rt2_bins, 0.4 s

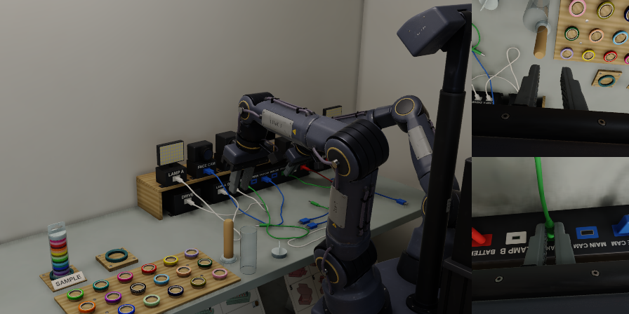R 711 -228 850, 57 0 -82, -1 100 0, 9. L 338 289 1047, 31 -1 -95, 1 100 0, 25. Base. Camera -702 1105 1593, 74 -58 -34, -61 -79 0

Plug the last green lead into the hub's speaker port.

0 132 128 128 128 128 128 255 128 128 128 128 128 128 197 128 128 128
